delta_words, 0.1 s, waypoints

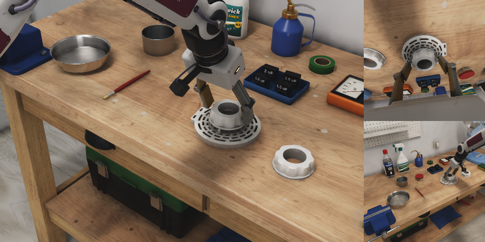R 91 630 894, 23 92 33, -81 0 59, 86. Camera 685, 0 60 80, 100 0 0

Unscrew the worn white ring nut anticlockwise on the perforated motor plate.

R right 0 cw 13
